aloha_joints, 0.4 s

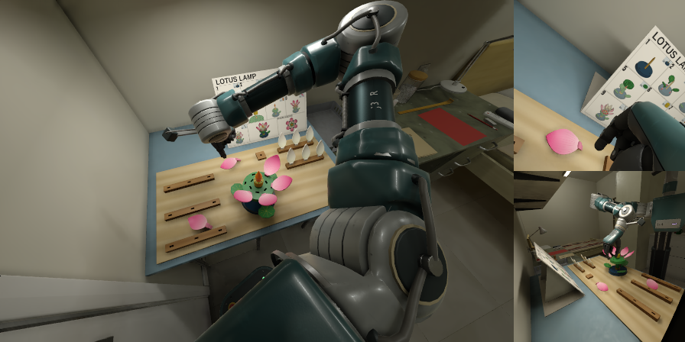R joints 115 50 -124 125 59 -81 104, 488 -193 186, -6 -7 -100, 89 -46 -3, 17, tips 15 25 124, 15 69 125, 7 43 74, -10 40 66, -21 39 60. Torso joints 733. Base. Head -37 55. Camera 111 -47 623, 45 -34 -82, -61 -79 0
[1.999, 0.876, -2.172, 2.185, 1.032, -1.408, 1.824, 0.17, 0.015, 0.025, 0.124, 0.015, 0.069, 0.125, 0.007, 0.043, 0.074, -0.010, 0.040, 0.066, -0.021, 0.039, 0.060, 0.733, 0.000, 0.000, 0.000, -0.653, 0.963]

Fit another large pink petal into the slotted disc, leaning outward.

[1.950, 1.167, -2.191, 2.118, 1.065, -0.788, 0.963, 0.17, 0.015, 0.024, 0.124, 0.015, 0.069, 0.125, 0.007, 0.043, 0.073, -0.010, 0.040, 0.066, -0.021, 0.039, 0.060, 0.732, 0.000, 0.000, 0.000, -0.650, 0.962]
